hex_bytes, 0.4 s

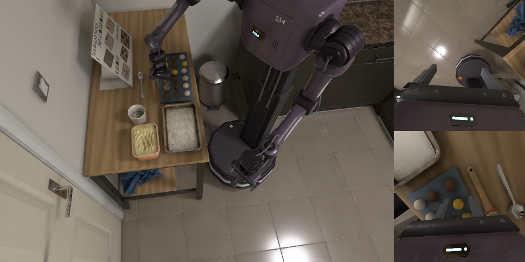R -183 1151 936, 3 100 -7, -95 5 29, 44. L 204 1089 369, 1 100 0, -68 0 73, 110. Base. Camera 2014, 1 87 49, 100 -1 0

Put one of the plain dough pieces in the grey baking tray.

74C3B173B77D7B6B6A987800800800800800800000800800800
